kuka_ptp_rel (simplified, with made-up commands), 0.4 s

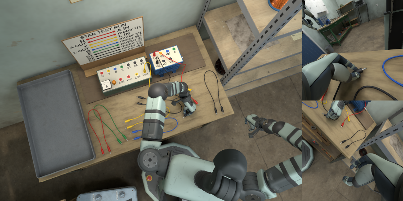R joints 143 35 5 129 16 1 -54, 383 -256 971, -29 -16 -94, 81 49 -33, 17, tips 13 19 104, 12 60 105, 6 36 62, -8 34 55. L joints 92 11 27 77 -4 -49 -95, 391 71 834, -40 10 -91, 24 97 0, 1, tips 12 -29 105, 14 -48 106, 6 -38 52, -9 -36 47. Torso joints 813. Base. Camera 79 207 2268, 23 6 -97, 26 -97 0

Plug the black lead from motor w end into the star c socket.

L: GRIP(3.4)
L: SET_thumb({thumb_x -1.2, thumb_y 21.3, thumb_z 7.2})
L: SET_index({index_x -1.2, index_y -21.1, index_z 8.2})
